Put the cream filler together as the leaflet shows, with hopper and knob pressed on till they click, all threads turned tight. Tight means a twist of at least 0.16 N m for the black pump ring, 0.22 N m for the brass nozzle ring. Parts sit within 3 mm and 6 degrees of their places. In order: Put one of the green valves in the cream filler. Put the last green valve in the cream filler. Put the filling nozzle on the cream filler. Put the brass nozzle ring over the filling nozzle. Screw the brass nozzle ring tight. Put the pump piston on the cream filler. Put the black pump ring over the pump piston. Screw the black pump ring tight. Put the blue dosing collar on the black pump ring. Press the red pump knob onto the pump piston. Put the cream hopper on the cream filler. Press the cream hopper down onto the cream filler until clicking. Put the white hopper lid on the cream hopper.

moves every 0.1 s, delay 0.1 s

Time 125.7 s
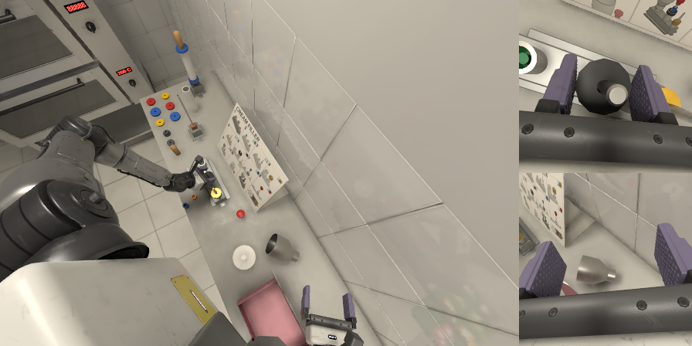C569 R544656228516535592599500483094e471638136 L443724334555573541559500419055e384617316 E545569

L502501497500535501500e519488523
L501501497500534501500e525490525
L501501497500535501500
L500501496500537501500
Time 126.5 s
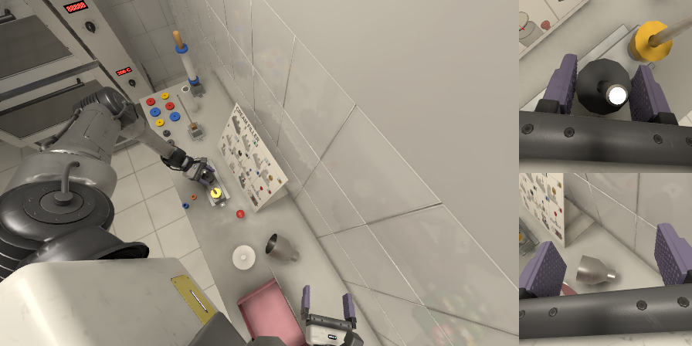C569 R544656228516535592599500483094e471638136 L443724331563573474463500407055e403610332 E545569

hold
hold
hold
hold
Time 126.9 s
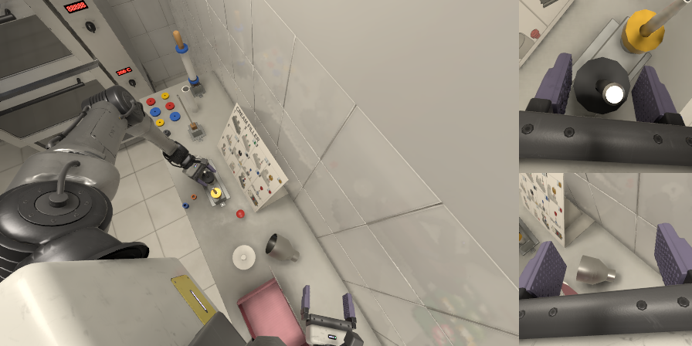C569 R544656228516535592599500483094e471638136 L443725330560573467452500412064e408610334 E545569

L500500501500499500500
L501500501500489500500
L501500503500477500500
L500500502500469500500
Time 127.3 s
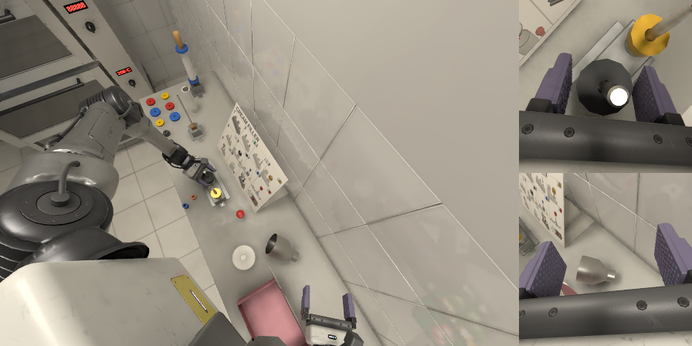C569 R544656228516535592599500483094e471638136 L443725331563573474461500408064e406610333 E545569

L500499503500465500500
L501499504500463500500
L500500504500464500500
L499500504500465500500
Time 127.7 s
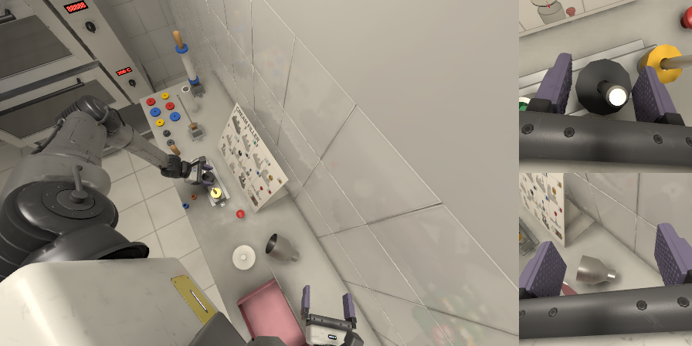C569 R544656228516535592599500483094e471638136 L444725332568573503505500400064e394611327 E545569

L499500504500466500500e480510478
L499499504501466499500e486511481
L498500503501463499500
L497500504500460500500
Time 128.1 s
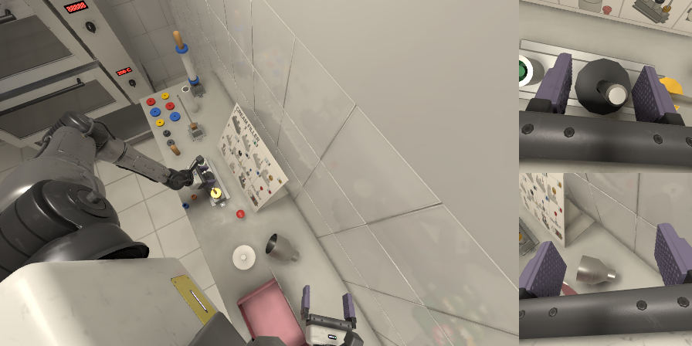C569 R544656228516535592599500483094e471638136 L443725333556573539558500418064e385615318 E545569

L497500503500460501487
L496501502500464501500
L497501501500475500500
L500500501500499500500
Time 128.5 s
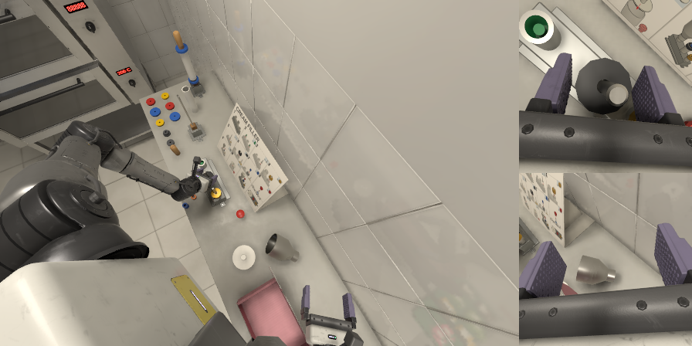C569 R544656228516535592599500483094e471638136 L442725334531573561589500455064e387621314 E545569

L502500500500521500500
L502499499500534500500
L503500498500539500500
L504500497500541500500e499487510
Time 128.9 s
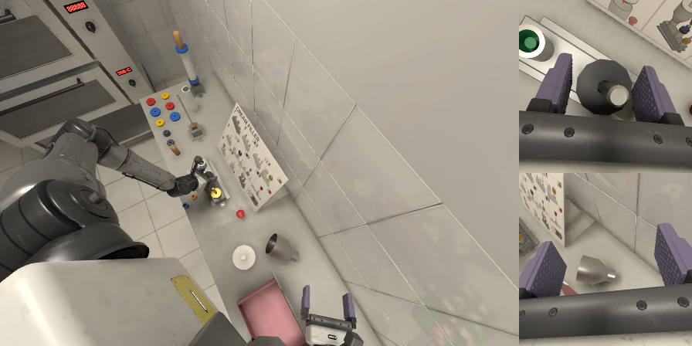C569 R544656228516535592599500483094e471638136 L443725334545573551575501433058e386619315 E545569

L502500497500538500500e507487516
L501501497500535500500e516488521
L501501497500534501494e523489524
L500501497500534501500
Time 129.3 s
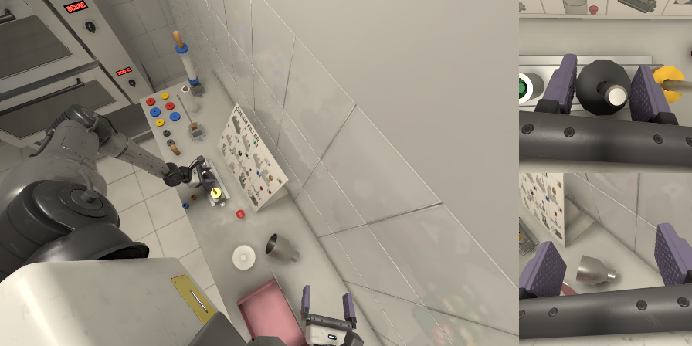C569 R544656228516535592599500483094e471638136 L444724333566573520529500404055e388613321 E545569

L499501497500535501500
L498501497500536501500
L498501497500535501500
L498501497500532501500
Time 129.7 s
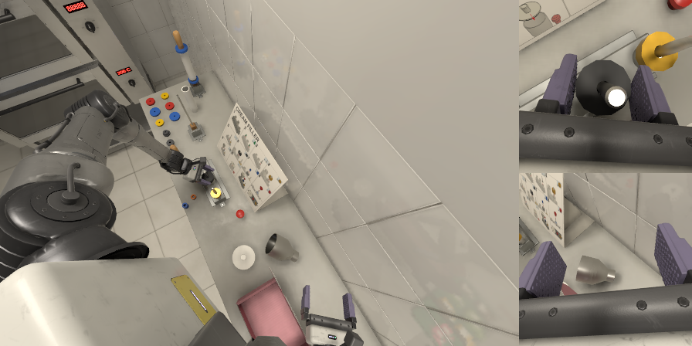C569 R544656228516535592599500483094e471638136 L444725331566573485478500403055e399610330 E545569

L497501499500524501500
hold
hold
L498501501500500500500
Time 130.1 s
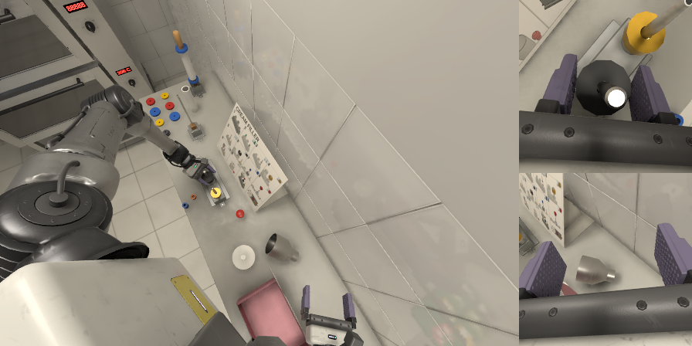C569 R544656228516535592599500483094e471638136 L443725330560573467452500412055e407610334 E545569

hold
hold
L499500500
hold
hold
hold
L499500500500500500500
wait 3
L499500500500500500510
L499500500500499500509
L499501501
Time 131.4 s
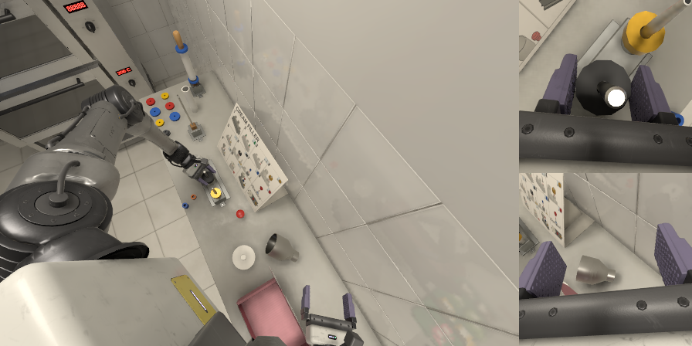C569 R544656228516535592599500483094e471638136 L443725330559573467451500413055e407610334 E545569

hold
L500500500
hold
L500500500500497500500
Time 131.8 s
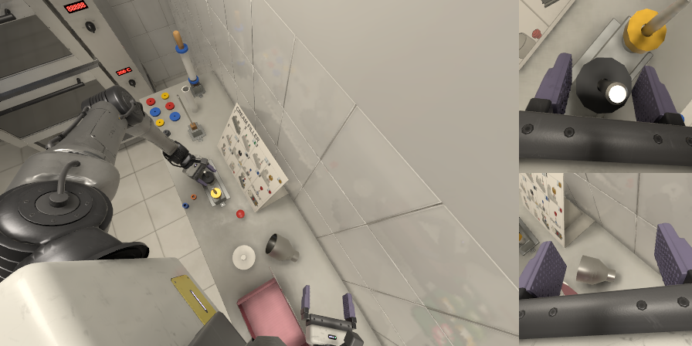C569 R544656228516535592599500483094e471638136 L443725331560573467452501412064e407610334 E545569

L501500501500488500500
L501500502500477500500
L501500502500468500500
L501500503500462500500
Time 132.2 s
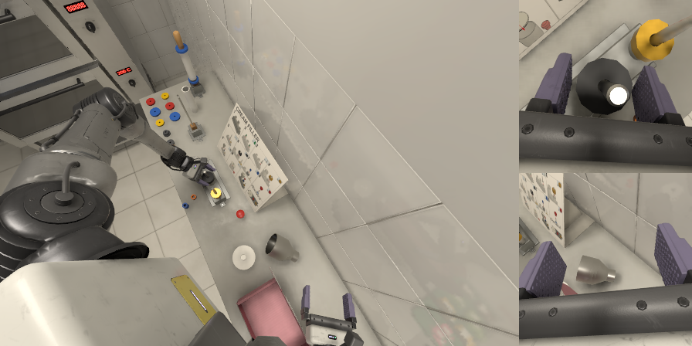C569 R544656228516535592599500483094e471638136 L443725331564573478467500406064e403610332 E545569

L501499504500461500500
L499499504500464500500
L499499504500466499500e474510475
L499500504500467499487e478512475
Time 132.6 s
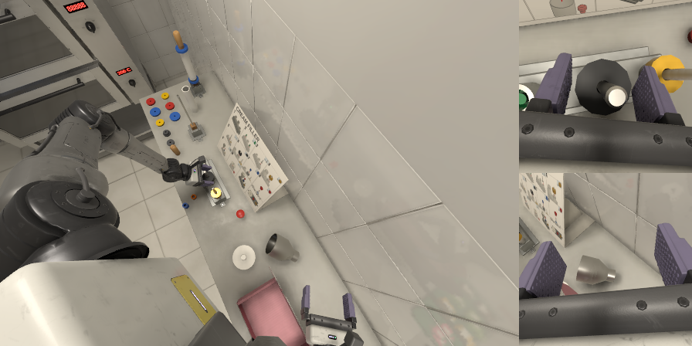C569 R544656228516535592599500483094e471638136 L444725333565573518526500404064e390612324 E545569

L498500503500469500500
L499500503501474500500
L499500503501485500500
L500500501500498500500
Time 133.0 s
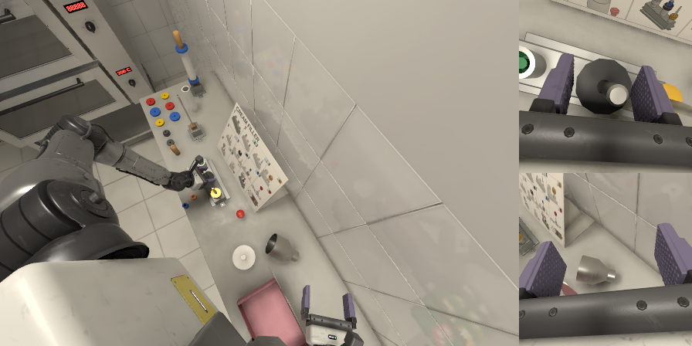C569 R544656228516535592599500483094e471638136 L443725334553573543562500422056e384616316 E545569

L501500500500511500500
L501500499500520500500
L501500498500523500496
L501500498500523501500
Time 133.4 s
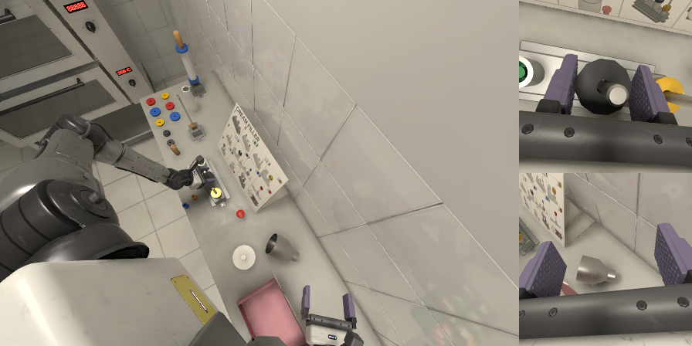C569 R544656228516535592599500483094e471638136 L443725333560573532547500412054e384616316 E545569

L500500499500520501500
L500500499500517500500
L499500499500514501500
L499500499500512501500
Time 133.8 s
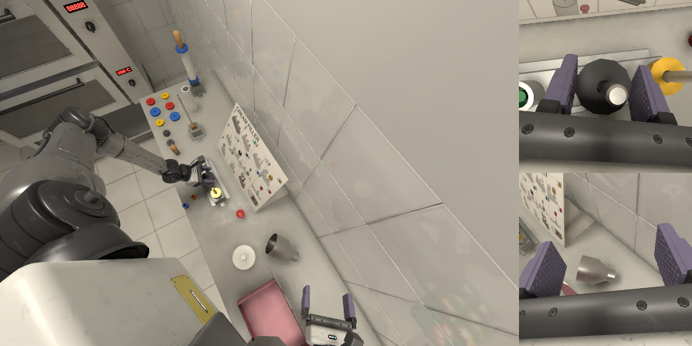C569 R544656228516535592599500483094e471638136 L443725333567573514521500402054e386613320 E545569

L499500499500510500500
L499500500500507500500
L499500500500504501500
hold
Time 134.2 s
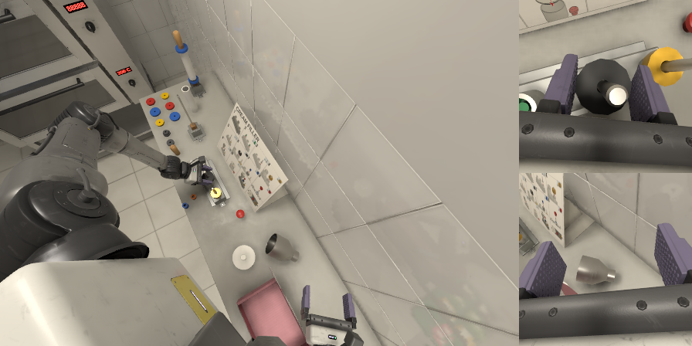C569 R544656228516535592599500483094e471638136 L444725332568573506509500400054e389612323 E545569

hold
L499500500500506500500
L499500499500512500500
L499500499500517500500
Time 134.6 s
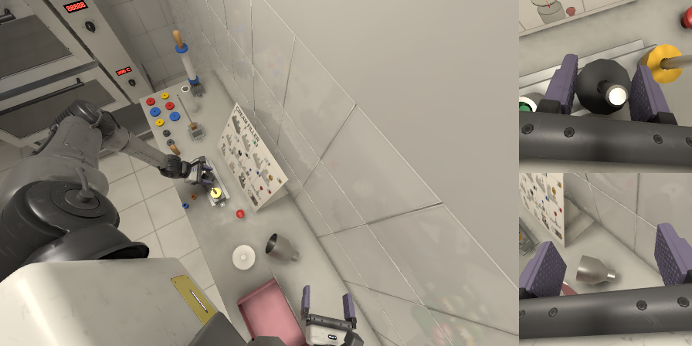C569 R544656228516535592599500483094e471638136 L444725332568573502502500400054e390612324 E545569

L499500498500520500500
L499500498500520500500
L498500498500518500500
L498500499500516500500e519498511
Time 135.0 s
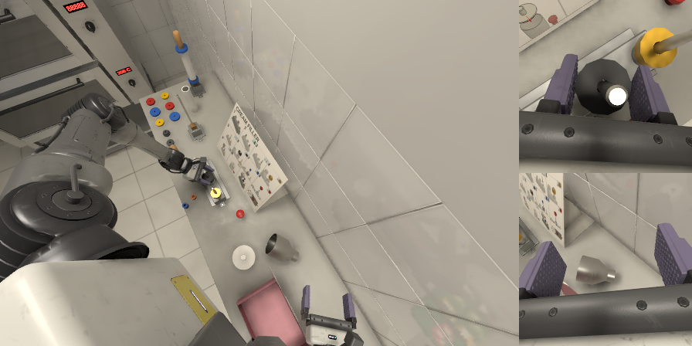C569 R544656228516535592599500483094e471638136 L443725331567573486479500402054e397611328 E545569

L498500499500514500500
L499500499500511500500
L499500500500510501500
L499500500500507500505
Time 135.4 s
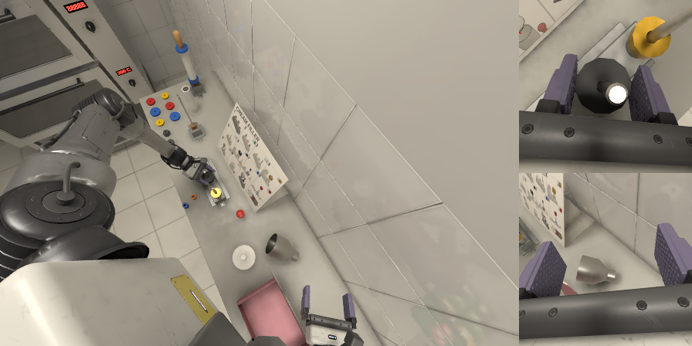C569 R544656228516535592599500483094e471638136 L443725331563573473461500408054e402611332 E545569

hold
L500500500501503500500
hold
hold
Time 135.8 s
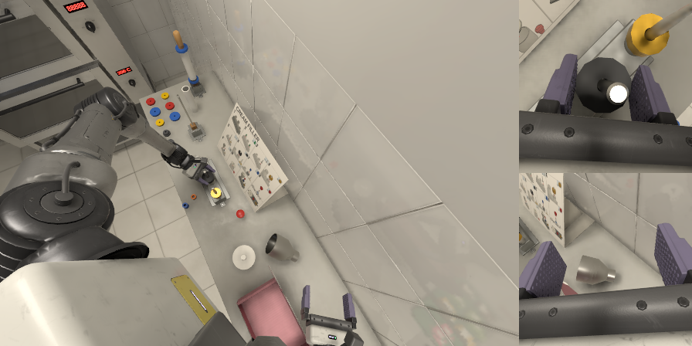C569 R544656228516535592599500483094e471638136 L443725331562573472459500409054e404610332 E545569

hold
L500500500501502500510
L500500500501502500507
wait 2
L500493499500501500507
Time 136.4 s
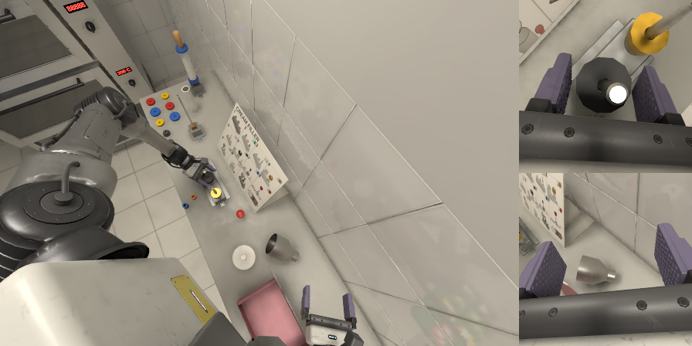C569 R544656228516535592599500483094e471638136 L443725331561574471457500409064e404610332 E545569

L500480499
L499468500500499500500
L498462499500498499500
L497466497500493499484
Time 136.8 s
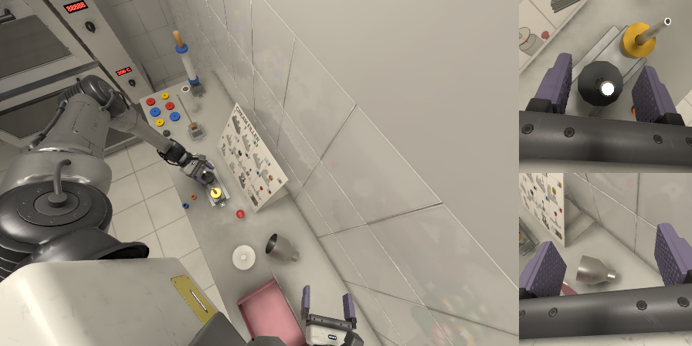C569 R544656228516535592599500483094e471638136 L443715331561574472458500409068e400603334 E545569

L496477496500487499500
L494487495500483499500
L492493494500482500500
L491497493500481500500
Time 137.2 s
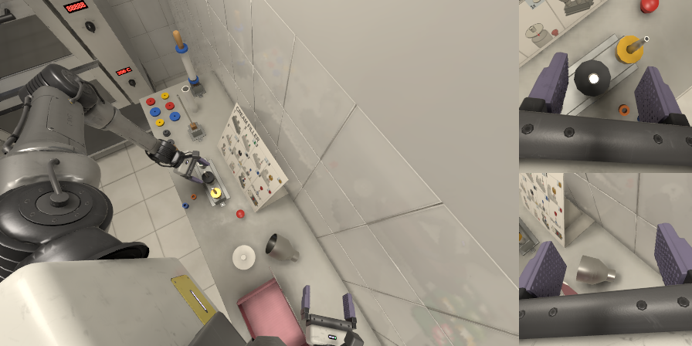C569 R544656228516535592599500483094e471638136 L441707329566573482473501404070e389594332 E545569

L490501492500481499500
L488504490500481499500
L486507489500482499500
L486509490500482500500
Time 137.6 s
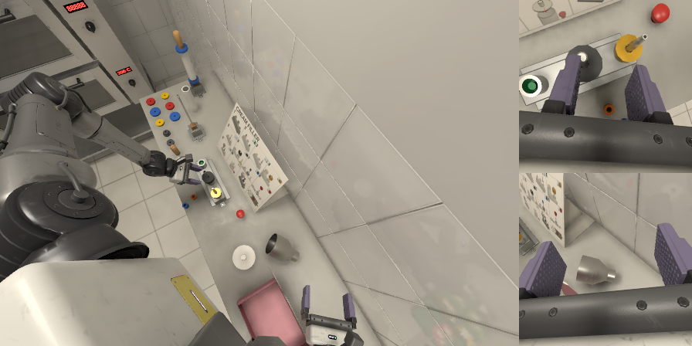C569 R544656228516535592599500483094e471638136 L437706326569573501500501400048e382594326 E545569

L487509491500481500500
L488509492500481500500
L488509492500481499500
L489509492501481499500
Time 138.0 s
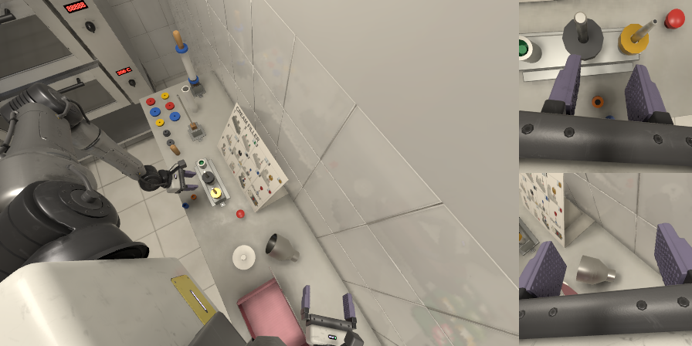C569 R544656228516535592599500483094e471638136 L431711321566573521530501405048e379598323 E545569

L488509492501481500500
L488510492500482500500
L488509492500482500500
L488509492500481500500
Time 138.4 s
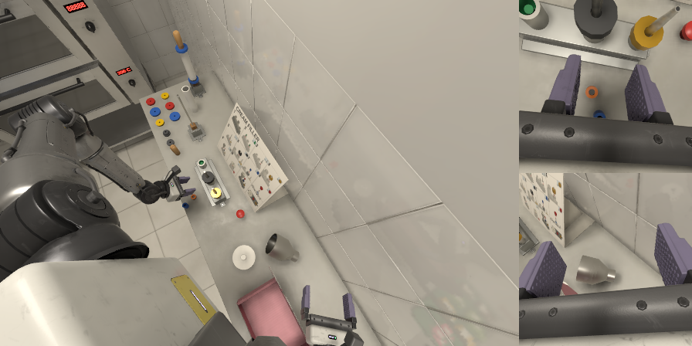C569 R544656228516535592599500483094e471638136 L426715318558572538555501416048e379604320 E545569

L488509491500481500500
L487509491500482499500
L486510490501482499500
L485512489500481500500
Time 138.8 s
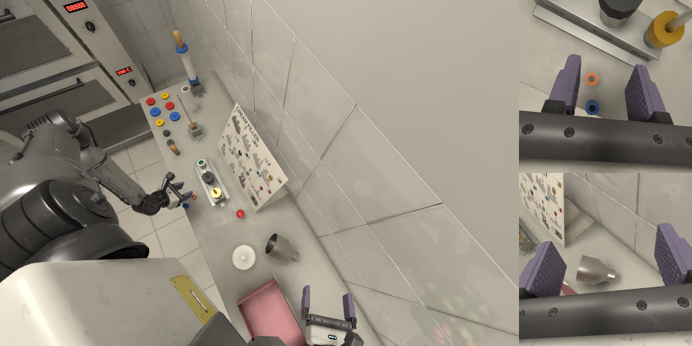C569 R544656228516535592599500483094e471638136 L421718314547572551573501432048e379610316 E545569

L486514489500481500500
L487516490500482500500
L488518491500482500500e507521488
L489521493500483500500
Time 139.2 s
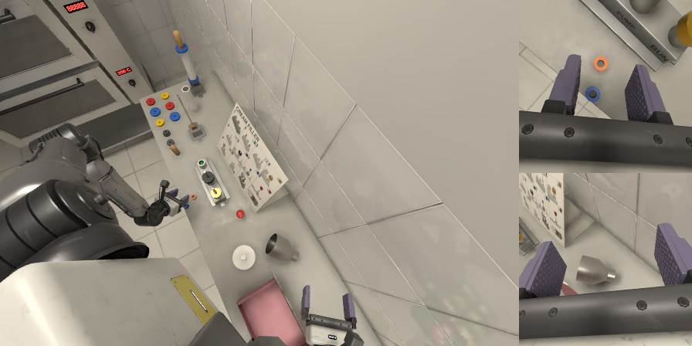C569 R544656228516535592599500483094e471638136 L414725309530571563590500457048e379617311 E545569

L492525495501485500500
L494527496500490500500
L498525498500495500500
L499517500
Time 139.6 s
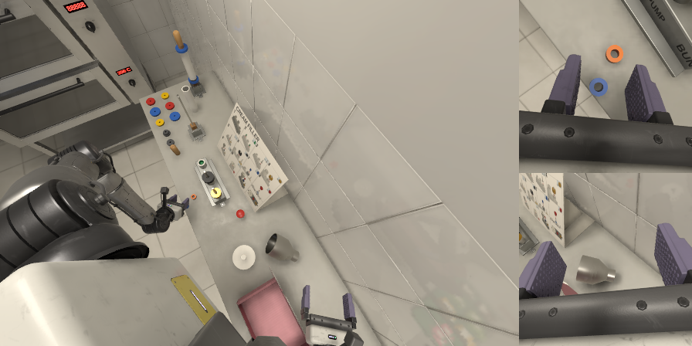C569 R544656228516535592599500483094e471638136 L411734307519571568596500473048e383627305 E545569

L500508499
hold
hold
hold
L500507501500500500494
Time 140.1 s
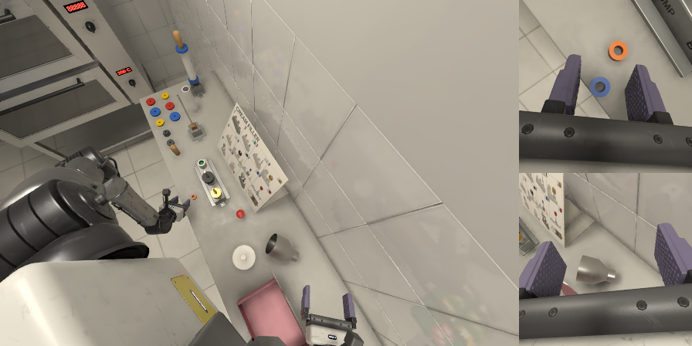C569 R544656228516535592599500483094e471638136 L411738307518571568597500475048e385630302 E545569

L500515500
L500520499
L500521499
L500517500
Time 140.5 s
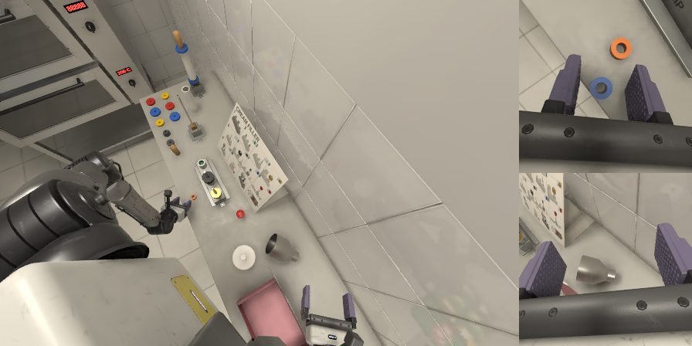C569 R544656228516535592599500483094e471638136 L411744307518571568597500474048e387634299 E545569

L501512500
hold
L500502500
hold
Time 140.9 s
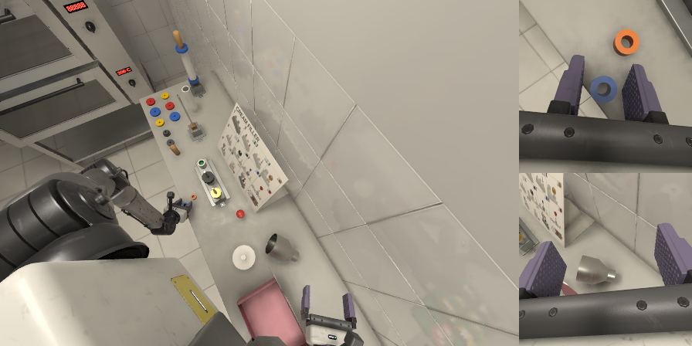C569 R544656228516535592599500483094e471638136 L411749307518571568597500474042e390638296 E545569

L499500500500500500460
L499500500500500500460
L499500500500500500460
L500500500500500500462
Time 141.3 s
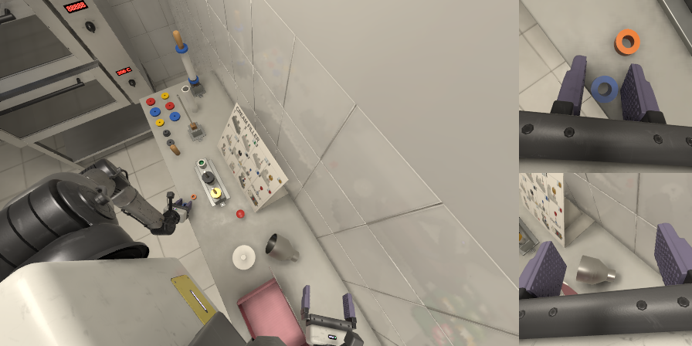C569 R544656228516535592599500483094e471638136 L411749307518571568597500475034e390638296 E545569

hold
hold
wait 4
L500488500
L500475500
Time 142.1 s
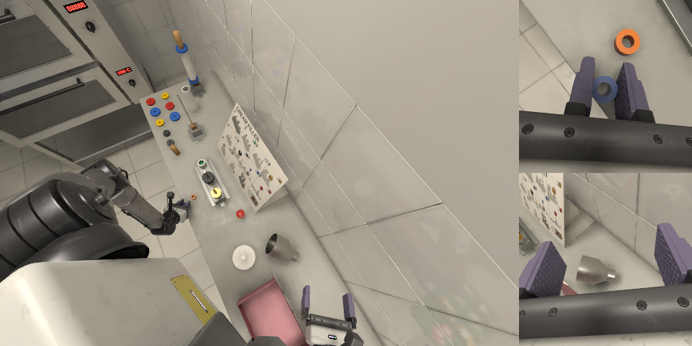C569 R544656228516535592599500483094e471638136 L411749307518571568597500475024e390638296 E545569

L500462503e484472522
L504456504e484468525
L510454509500501499500
L515456513500503499500
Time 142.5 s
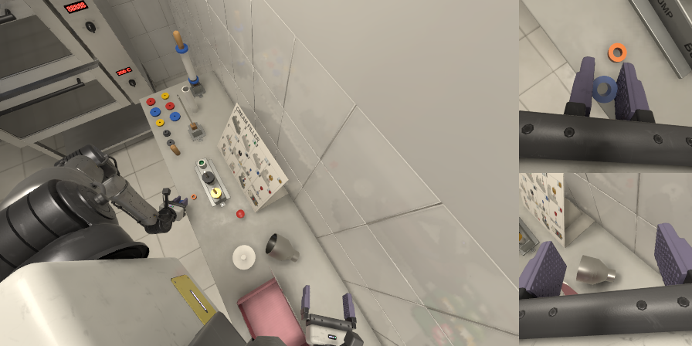C569 R544656228516535592599500483094e471638136 L412735308518571568597500475024e384628304 E545569

L521460519500504500500
L527465524500506500500
L530470527501506499500
L531472528501506499500
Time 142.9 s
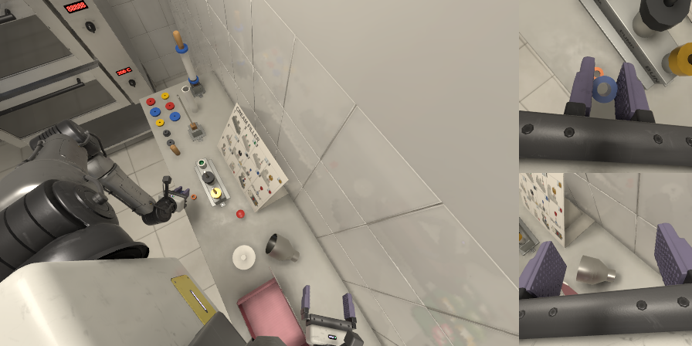C569 R544656228516535592599500483094e471638136 L420718315521571567595500469024e380615313 E545569

L531473527500506500500
L531473528500506500500
L530474527500505500500
L528478525500505500500
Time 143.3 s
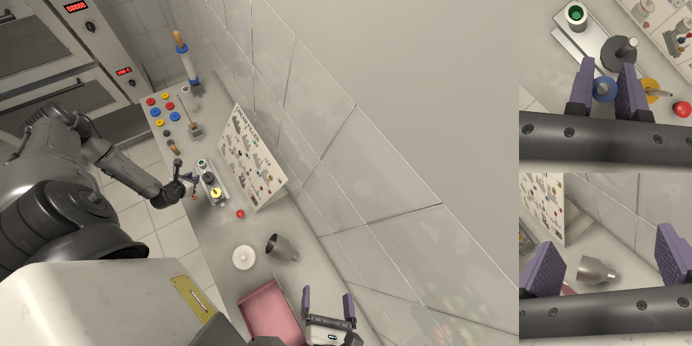C569 R544656228516535592599500483094e471638136 L433706327527571565592500461024e380606320 E545569

L521490518
L512502511500502500500
L505506503
hold
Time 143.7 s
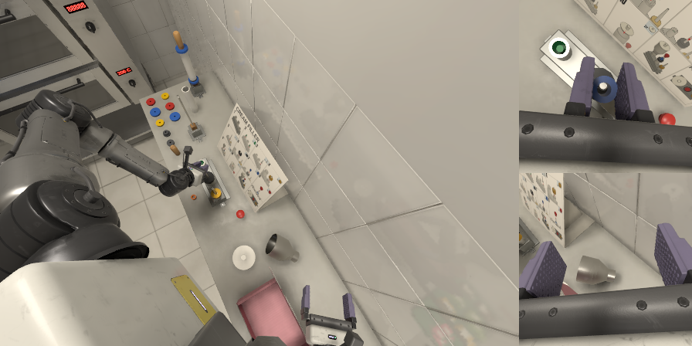C569 R544656228516535592599500483094e471638136 L442702335530571564590500457024e382603322 E545569

hold
hold
hold
L500502501
L500503501
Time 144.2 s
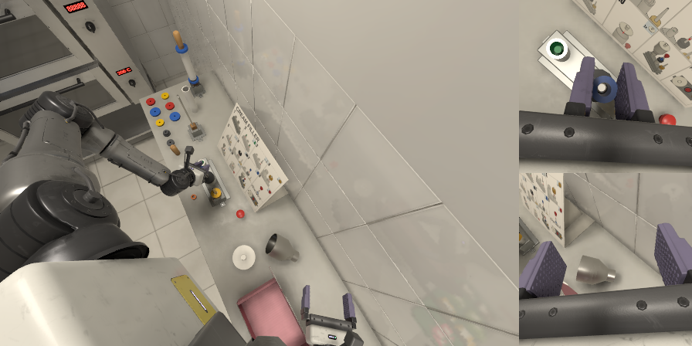C569 R544656228516535592599500483094e471638136 L442702335530571563590500457024e382604322 E545569

L501504500
L500504500
L500505500
L500505500
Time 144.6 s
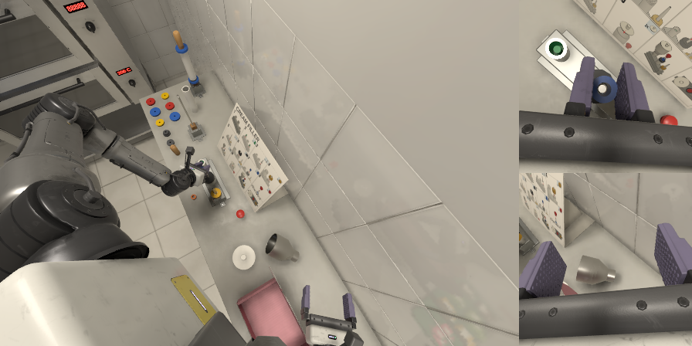C569 R544656228516535592599500483094e471638136 L442704335530571564590500457024e382605322 E545569

hold
hold
hold
L500508500
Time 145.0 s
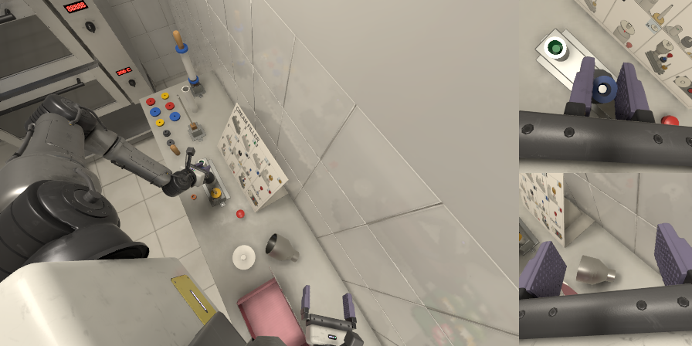C569 R544656228516535592599500483094e471638136 L442705335530571563590500457024e383606322 E545569

L500517500
L500522499e509515498
L500522499
L500521500
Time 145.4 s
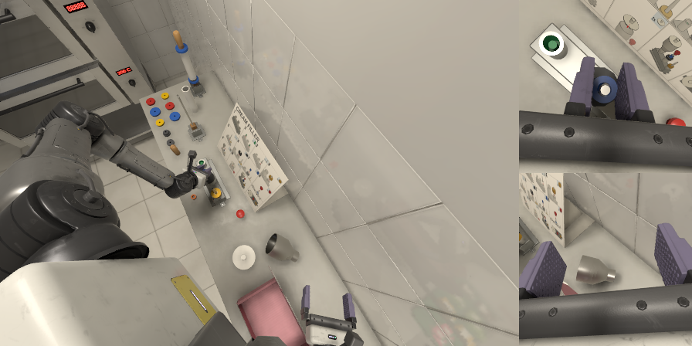C569 R544656228516535592599500483094e471638136 L442712335531571563590500456024e385610321 E545569

L500519500
L500514500
L500508500
L500504500
